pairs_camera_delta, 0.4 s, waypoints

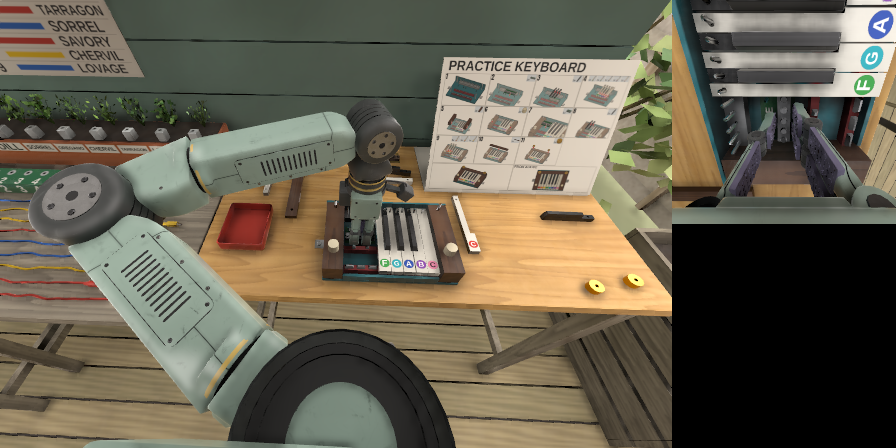R 53 18 578, 0 62 78, -4 78 -62, 20. Base. Camera 496, 0 -62 -78

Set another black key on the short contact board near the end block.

position x=+7 y=-50 z=-31 rotation rx=+0.2 ry=+0.4 rz=+0.6 grip=+4 | base forward=+0 left=+0 turn_left=+0.0
